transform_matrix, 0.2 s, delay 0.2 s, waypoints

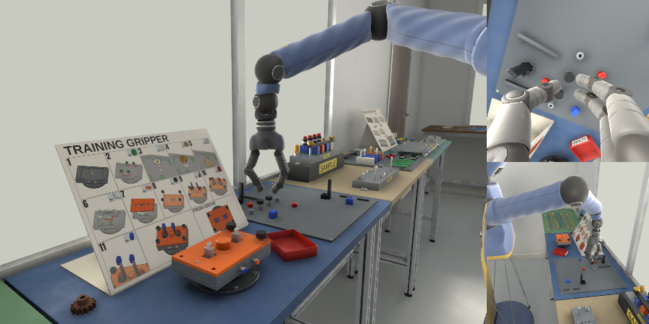R 736 -221 69, -3 -1 -100, -90 -43 3, 25, tips 0 -24 176, 15 23 178, -15 23 179. Base. Camera 185 646 342, 59 -79 -19, -80 -60 -1
matrix: 0.429 -0.903 -0.029 0.736 -0.903 -0.429 -0.005 -0.221 -0.008 0.028 -1.000 0.069; gripper: 0.025; thumb: 0.000 -0.024 0.176; index: 0.015 0.023 0.178; middle: -0.015 0.023 0.179
base: 0.000 0.000 0.000

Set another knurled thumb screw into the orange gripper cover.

matrix: 0.475 -0.880 -0.021 0.741 -0.880 -0.475 -0.007 -0.227 -0.003 0.022 -1.000 0.060; gripper: 0.026
base: 0.000 0.000 -0.001
